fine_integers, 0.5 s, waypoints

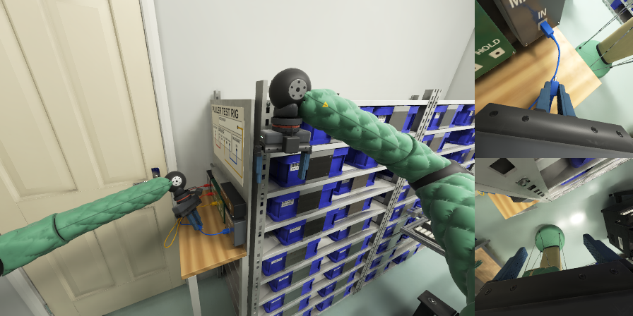R 510 -188 1268, 0 0 -100, 0 -100 0, 110. L 706 64 959, -30 -39 -87, -79 61 0, 14. Camera 156 -15 1456, 93 -15 -34, -16 -99 0
51023,-18847,126771,31408,-1,-30,11000,70604,6370,95927,11764,-23840,3087,1390

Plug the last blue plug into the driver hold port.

51001,-18842,126778,31414,-4,-28,11000,73536,3701,96044,18148,-20187,4777,0
